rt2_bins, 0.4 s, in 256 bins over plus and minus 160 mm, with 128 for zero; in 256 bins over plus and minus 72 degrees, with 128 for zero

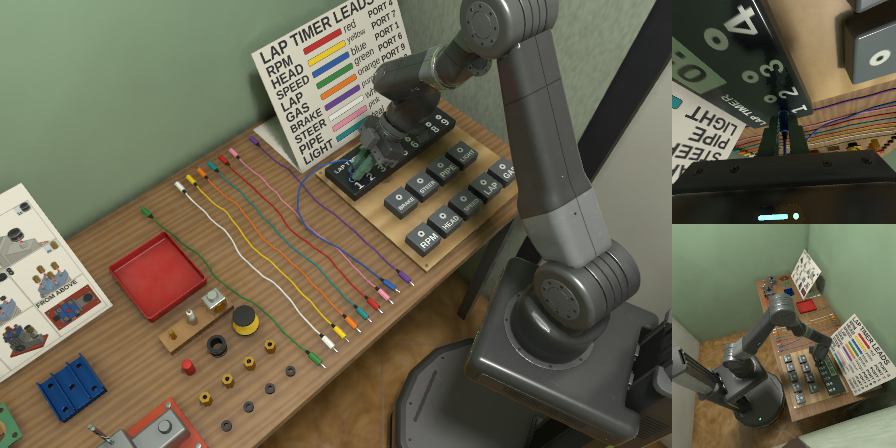R 547 -180 64, 37 44 -82, -76 65 0, 11. Base. Camera 235 557 1042, 24 -50 -83, -89 -45 1

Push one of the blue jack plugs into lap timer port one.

0 127 127 130 127 129 128 194 128 128 128
